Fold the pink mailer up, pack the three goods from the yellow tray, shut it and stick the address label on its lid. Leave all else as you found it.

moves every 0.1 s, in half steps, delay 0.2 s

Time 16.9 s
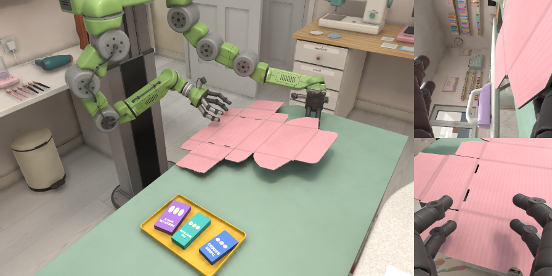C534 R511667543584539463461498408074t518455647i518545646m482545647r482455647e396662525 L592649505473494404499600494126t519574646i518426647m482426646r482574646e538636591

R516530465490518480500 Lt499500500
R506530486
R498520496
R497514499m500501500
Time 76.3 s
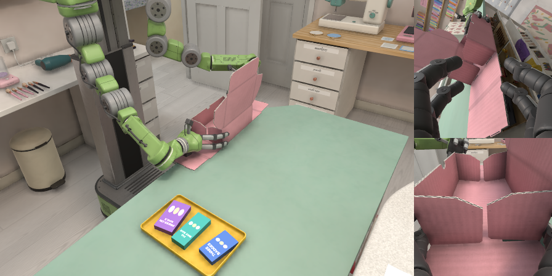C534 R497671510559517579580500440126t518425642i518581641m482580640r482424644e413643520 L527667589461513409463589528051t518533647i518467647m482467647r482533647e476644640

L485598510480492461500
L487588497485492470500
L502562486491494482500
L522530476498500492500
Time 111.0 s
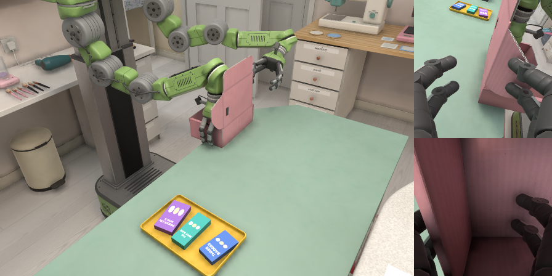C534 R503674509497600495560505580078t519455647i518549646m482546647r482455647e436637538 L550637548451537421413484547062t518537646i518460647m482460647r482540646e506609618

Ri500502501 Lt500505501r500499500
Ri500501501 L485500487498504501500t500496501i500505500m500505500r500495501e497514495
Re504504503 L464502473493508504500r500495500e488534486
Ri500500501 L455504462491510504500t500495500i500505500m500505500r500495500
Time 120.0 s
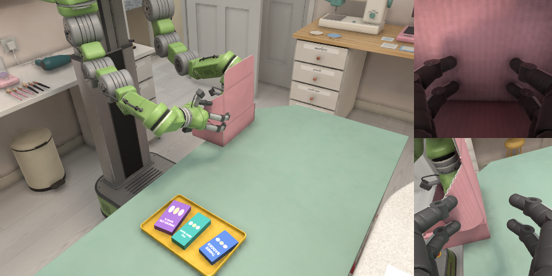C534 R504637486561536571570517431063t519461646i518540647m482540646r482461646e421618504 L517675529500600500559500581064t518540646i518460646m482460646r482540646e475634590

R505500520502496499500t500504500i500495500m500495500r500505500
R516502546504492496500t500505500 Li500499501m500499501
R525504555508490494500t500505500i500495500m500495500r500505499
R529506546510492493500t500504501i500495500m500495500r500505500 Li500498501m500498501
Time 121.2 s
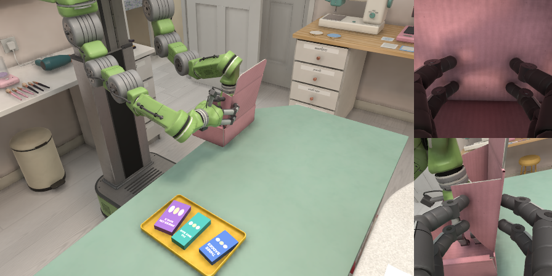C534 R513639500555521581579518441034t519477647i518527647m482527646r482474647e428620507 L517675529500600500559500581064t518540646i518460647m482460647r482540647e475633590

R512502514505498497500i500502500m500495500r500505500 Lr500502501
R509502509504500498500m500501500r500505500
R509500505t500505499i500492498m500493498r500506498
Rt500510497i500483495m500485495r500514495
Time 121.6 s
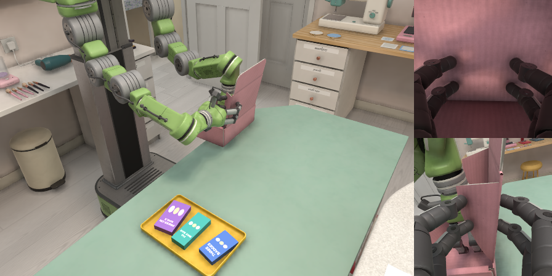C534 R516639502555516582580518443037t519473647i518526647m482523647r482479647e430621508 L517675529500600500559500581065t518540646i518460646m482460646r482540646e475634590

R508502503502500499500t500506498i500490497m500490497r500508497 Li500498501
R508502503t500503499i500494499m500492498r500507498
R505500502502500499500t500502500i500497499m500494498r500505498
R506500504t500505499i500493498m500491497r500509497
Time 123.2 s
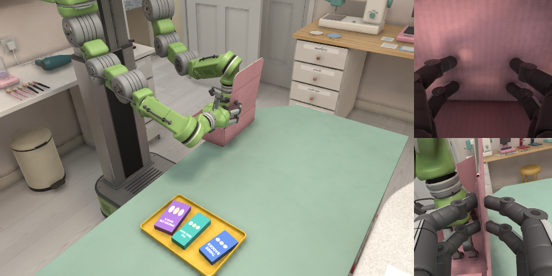C534 R519640502556513582580518443005t519487644i518508643m482509644r482490645e432620507 L517675529500600500559500581064t518540646i518460647m482460647r482540647e475634590

Rt500497500i500503500m500502500r500498500
Rm500502500r500498500
Rt500498500 Li500497501r500504501
R500510504
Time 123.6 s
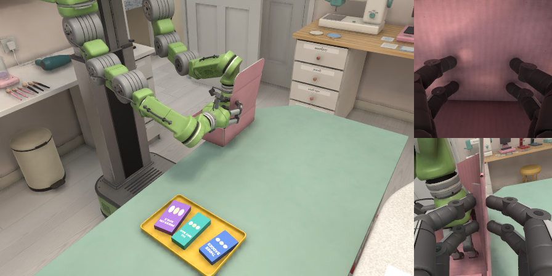C534 R519640502556513582580518443010t519485644i518511643m482512644r482487645e432620507 L517675529500600499559500581064t518540646i518460647m482460647r482540646e475634590

R499526507t500500499r500500499
R498538510t500501500r500501499
R496542511t500501500m500499500
R497532508i500499499r500502499
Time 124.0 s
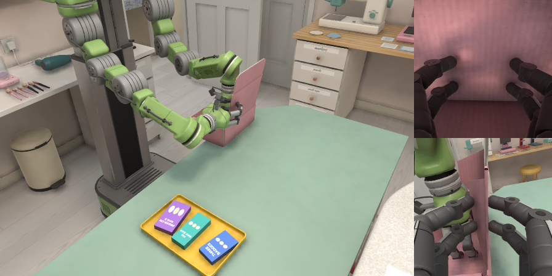C534 R519642503556513582580518443015t519483644i518513643m482514644r482485645e432621507 L517675529500600500559500581064t518540646i518460647m482459647r482540647e475633590

Ri500498500 Lm500499500
Ri500498499r500502499
Rt500501500r500503500
Rt500498501i500503502m500503502r500497502
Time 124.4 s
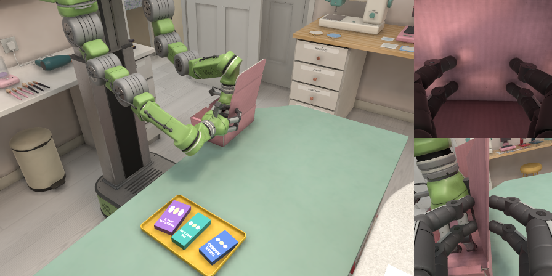C534 R518648504556513582580518443015t519483644i518513643m482514644r482485644e432623508 L517675529500600500559500581064t518540646i518460647m482459647r482540647e475633590

Rt500505499i500493499m500491497r500509497
Rt500514495i500481492m500479490r500521490 L498514505m500500501
Rt500520491i500472485m500470484r500530484
Ri500477488m500475486r500523488
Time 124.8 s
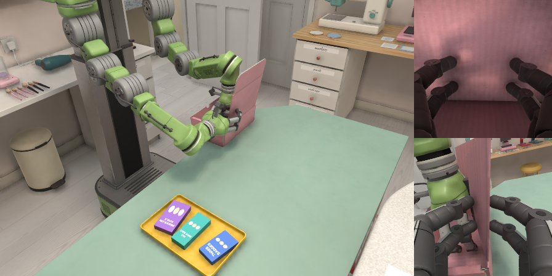C534 R518648504556513582580518443016t519482645i518514644m482515645r482484645e431623508 L517675529500600500559500581064t518540646i518460647m482459647r482540647e475633590

Rt500514493i500479488 Li500496500r500505500
Lm500501500
L498498505
L497476508r500505501
L488446512i500499500r500502501
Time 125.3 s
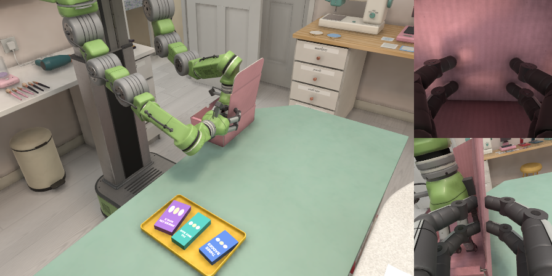C534 R519648504556513582580518443003t519489643i518508642m482509643r482491643e432623508 L517675529500600499559500580065t518540646i518460647m482459647r482540646e475634590

L476418519i500502500r500497500
L466406526i500503500
L461402530r500496499
L471398519487492502500
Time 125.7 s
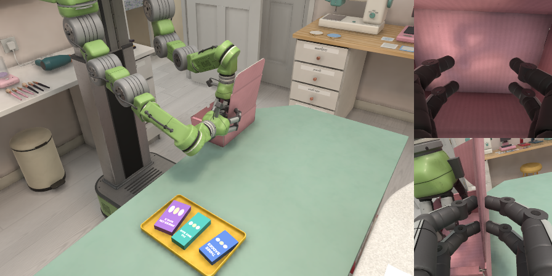C534 R519648504556513582580518443003t519489643i518508642m482508643r482491643e431623508 L515666531500600500559500581067t518540646i518457647m482459647r482544647e474628592

Re504500498 L494394496467480501500r500499500e489440537
L513392482453468501500e503466532
Re502498499 L523396475448462503500e513490522
Re502494499 L525404474447458511500e522510514
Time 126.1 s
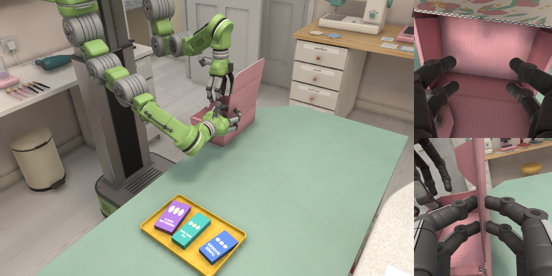C534 R519648504556513582580518443003t519489643i518508642m482508643r482491643e431624508 L511643532502599485552512585065t518540646i518459647m482460647r482541646e470615598

L527408473448458517500
L528420475453458523500
L528426475454458529500
L526436476457458535500
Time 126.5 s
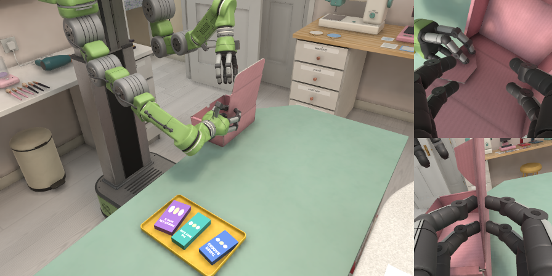C534 R519648504556513582580518443003t519489643i518508642m482508643r482491643e431623508 L516623526503588452523546586065t518540646i518459647m482460647r482541647e473615602

L526442476459460538500
L524450477461462544500
L523458480465466546500
L523466480470470553500
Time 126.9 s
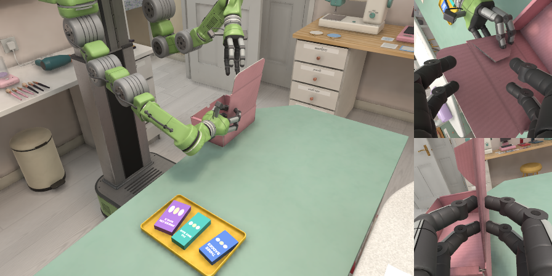C534 R519648504556513582580518443003t519489643i518508642m482508643r482491643e431623508 L522610519501571429485570570065t518540646i518459647m482460647r482541647e477614605

L521470479474472555500
L516480479478476560500
L512488479484478562500
L507496479492482564500
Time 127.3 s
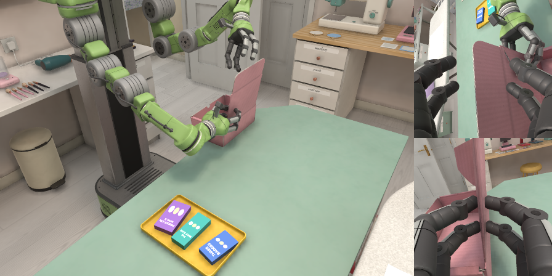C534 R519648504556513582580518443003t519489643i518508642m482508643r482491643e431623508 L526603514494554416445568548065t518540646i518459647m482460647r482541647e480613606

L505502478501486564500
L498512479509488563500
Re504496498 L494520479516492559500e528486475
L488522481519494548500
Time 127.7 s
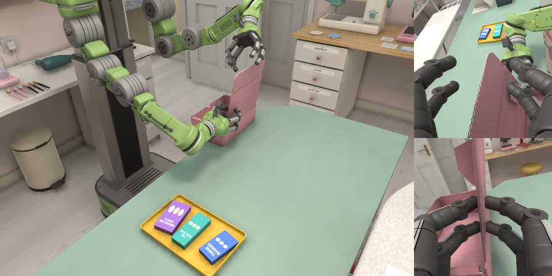C534 R519648504556513582580518443003t519489643i518508642m482508643r482491643e431623508 L528602510483546413418542538065t518540646i518459647m482460647r482541647e484610606

L488520484522496536500
L482512495518498522500
L473500509
L468494520501500502500
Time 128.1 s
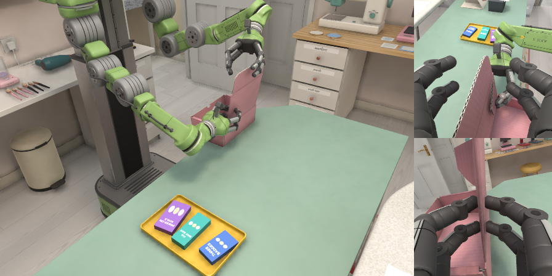C534 R519648504556513582580518443003t519489643i518508642m482508643r482491643e431623508 L526607505469550419407503537065t518540646i518459647m482460647r482541647e488606601

L466490521
L464492522
L462496523
L460502527
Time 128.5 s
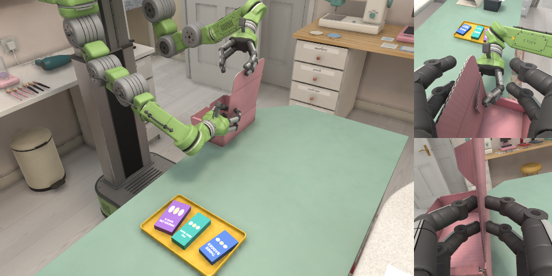C534 R519648504556513582580518443003t519489643i518507642m482508643r482491643e431623508 L520606508469550419407500536065t518540646i518459647m482459647r482541647e485607603

Rt500515492r500521489 L459508529
L460516531m500506499
Rt500518491i500483490 L463522529m500508499
Ri500485491r500520490 L468528525m500511499
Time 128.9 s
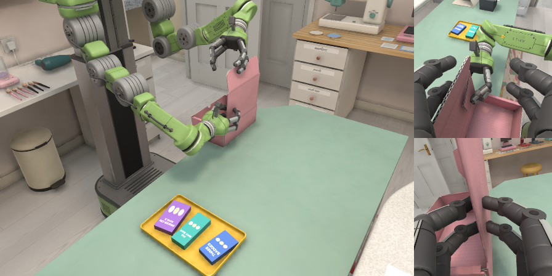C534 R518648504556513582580517443003t518486644i518505642m482509643r482491643e431623508 L512606514469550419407501536065t518540646i518459647m482453647r482541647e479610607

L469534524504502503500m500512500
L476540519m500512500
L482542513m500512500
L493542508
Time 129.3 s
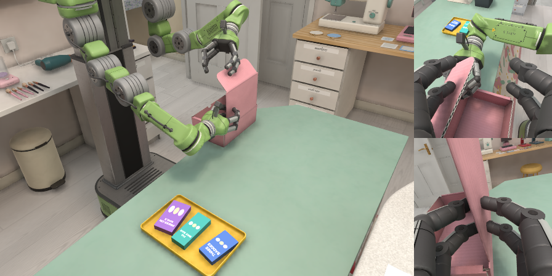C534 R518648504556513582580516443003t518485644i518504641m482509643r482492643e431623508 L506610518469550419407502537065t518540646i518459647m482455646r482541647e473616612

L502544508m500512500
L509544505
L509542500
L511538495
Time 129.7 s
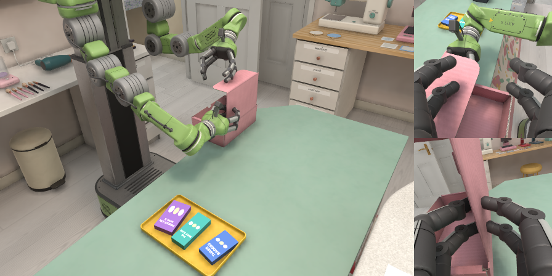C534 R518648504556513582580517443003t518485644i518504642m482509643r482491643e431623508 L504618520468550419407501537065t518540646i518459647m482460646r482541647e471621614

L512538492m500501500
L515536490m500498500
L519534488m500495501
L515524490m500493501
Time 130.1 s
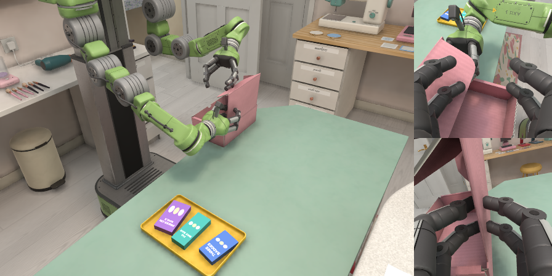C534 R519648504556513582580517443003t518487643i518506642m482509643r482491643e432623507 L507626519468550420407500537065t518540646i518459647m482469646r482541647e471624614

Ri500481489 Lm500492501
L493494508m500492500
L477470520m500492500
Rr500521489 L475450521m500492500
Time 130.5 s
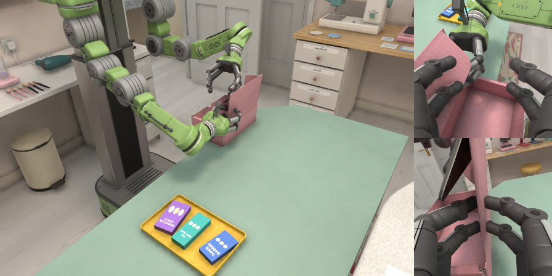C534 R519648504556513582580518443003t518489643i518507642m482509643r482491643e432623508 L509630517468550420407500537065t518540646i518459647m482465647r482541647e473625613

L482440513m500493500
L500432500m500494500
L514422488
L517432489m500499500
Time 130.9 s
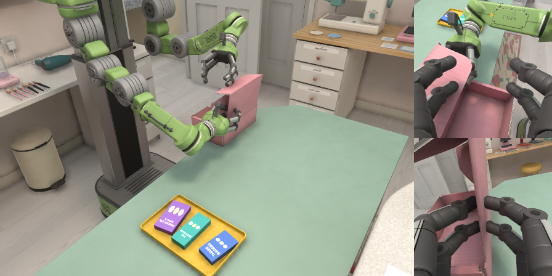C534 R519648504556513582580518443003t518489643i518507642m482509643r482491643e431623508 L505620520468551420407500537065t518540646i518459647m482458647r482541647e470622615

L509464496m500503500
Lm500504500
hold
hold
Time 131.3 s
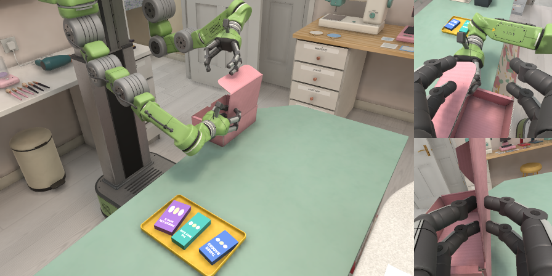C534 R519648504556513582580518443003t518489643i518507642m482509643r482491643e431623508 L508609518468551420407500537065t518540646i518459647m482457647r482541647e475615611

hold
hold
R496498502 L499500503
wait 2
L501498506
Re504496498 L507490528499498498500e506508508
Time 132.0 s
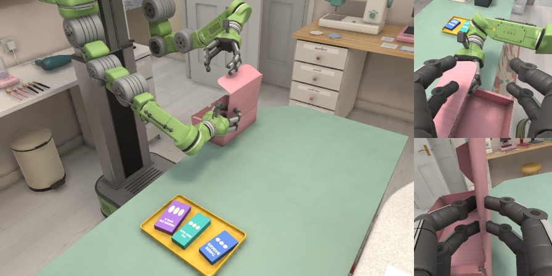C534 R519648504556513582580518443003t518489643i518507642m482509643r482491643e431623508 L508610518468551420407500537065t518540646i518459647m482459647r482541647e475615611

L517480552
L527470578498496496500
L536464591496496496500
L547470599493498495500
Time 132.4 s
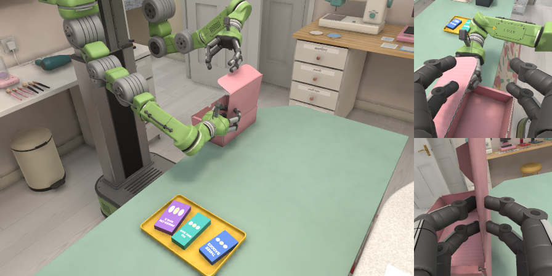C534 R518648504556513582580518443003t518489643i518507642m482509643r482491643e431623508 L509608523469551419407500536065t518540646i518459647m482459647r482541647e475616613

L557482597491502495500
L566516579489506501500
L570552561487512504500
L568582547487516506500
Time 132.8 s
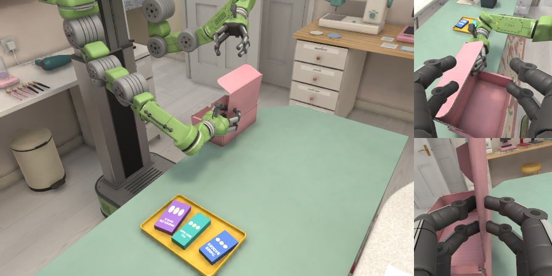C534 R518648504556513582580518443003t518489643i518507642m482509643r482491643e431623508 L518602542472548417406505534065t518540646i518459647m482459647r482541647e479617621

L558594536487516506500
L547602532489516505500
L540604531490514507500
L534606528491514509500
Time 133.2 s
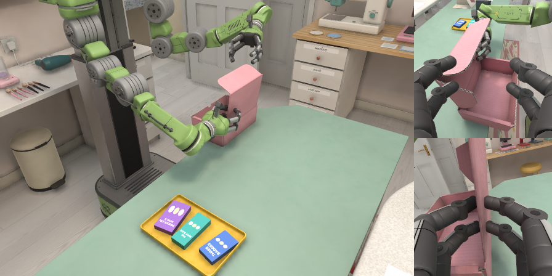C534 R519648504556513582580518443003t518489643i518507642m482509643r482491643e431623508 L531614552464540416409505542065t518540646i518459647m482459647r482541647e486620625

L529610526493514508500
L522612522493516508500
L514612520493516508500
L505604515495514507500
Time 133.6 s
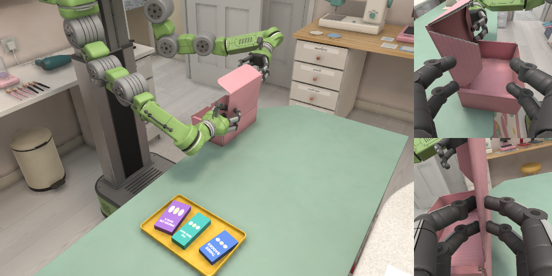C534 R519648504556514582580518443003t518489643i518507642m482509643r482491643e431623508 L539635558452531418414504551065t518540646i518459647m482459647r482541647e494625626

L498592510496510506500
L491574504498508505500
L489558501500508504500
L491532500
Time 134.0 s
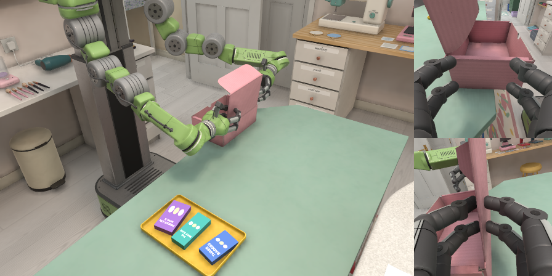C534 R519648504556514582580518442003t518489643i518507642m482509643r482491643e431623508 L541660561441523423421501561065t518540646i518459647m482459647r482541647e504627625

Le499534498
Le494532501
L498496501500500500500
Ri499481490m499476486r499521488 Le496520500
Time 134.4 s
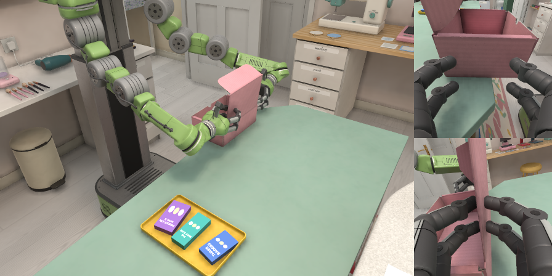C534 R519648504556513582580518443003t518489643i518507642m482509643r482491643e431623508 L540668561437521425423500564065t518540646i518459647m482459647r482541647e507629624

hold
Le495516503
hold
hold
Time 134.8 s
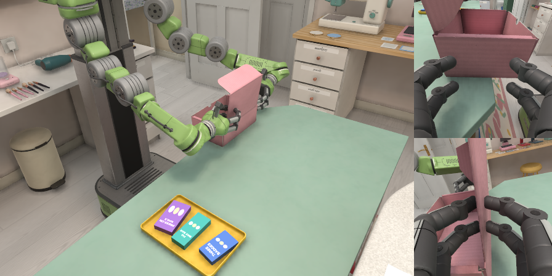C534 R519648504556513582580518443003t518489643i518507642m482509643r482491643e431623508 L540668561437521425423499564065t518540646i518459647m482459647r482541647e507631624

L496498500t500501500
Lt500510501i500491501m500491501r500510501
Lt500531498i500470498m500470498r500531498
Lt500546490i500453490m500451489r500547490
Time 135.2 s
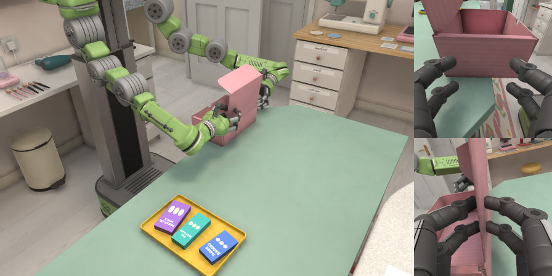C534 R519648504556513582580518443003t518489643i518507642m482509643r482491643e431623508 L540668561437521425423500564065t518540646i518459647m482459647r482541647e507632624

Lt500546482i500454484m500451483r500546484
Lt500529484i500466483m500466483r500534483
Lt500514490
Lt500509493
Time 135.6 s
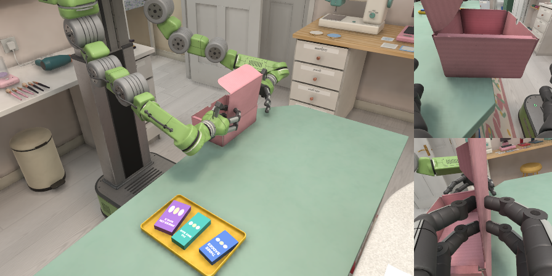C534 R519648504556513582580518443003t518489643i518507642m482509643r482491643e431623508 L540668561437521425423500564126t518591635i518410637m482407636r482591637e506632624

Lt500507494r500502498
hold
L495498498t500497502i500503502m500503502r500497502
L483504484498500501500t500491506i500509505m500510505r500490505
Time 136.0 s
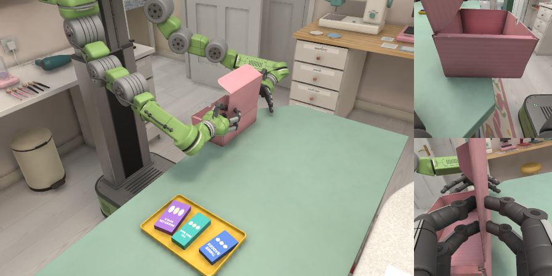C534 R519648504556513582580518443003t518489643i518507642m482509643r482491643e431623508 L540668561437521425423500564126t518601628i518398629m482398629r482602629e507632624

L469508469496500502500t500488509i500512508m500513508r500487508
L459510458496500504500t500493505i500507503m500510506r500490506
L458506456t500496503i500504502
Rt501516491i499481490m499476486r499521488 L462506459t500497502i500503502
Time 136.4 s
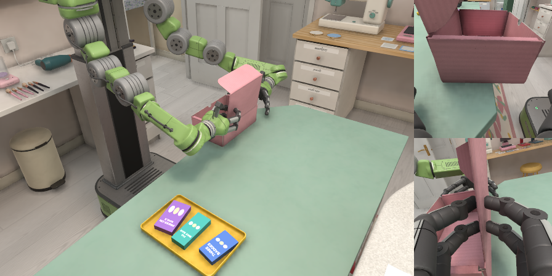C534 R519648504556513582580518443003t518489643i518507642m482509643r482491643e431623508 L537669558437520425423500564126t518593633i518406634m482407634r482593634e504634622

Ri499481490m499476486r499522488 L466502463t500498501i500507504m500505503r500495503
Ri499481490m499476486r499521488 L478500478t500500501i500501501m500501501r500499501
Rt500516491i499481490m499476486r499521488 Lt500499501i500503502m500504502r500496502
Ri499481490m499476486r499521488 Lt500494503i500508504m500509504r500491504
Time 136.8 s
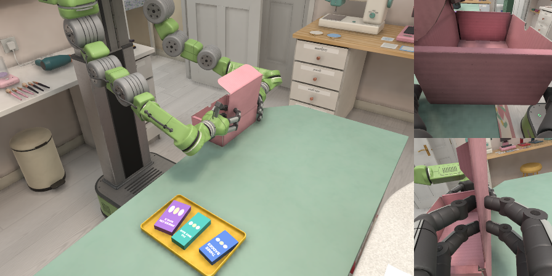C534 R519648504556513582580518443003t519489643i518507642m482509643r482491643e431623508 L530670549437518425423499564126t518589637i518412637m482412638r482588638e498639619

Ri499481490m499476486r499521488
Li500507503
Lt500498501i500504502m500503501r500495502
Rt500512493i499486493m499482490r499517492 Lt500497502i500506503m500506503r500492504
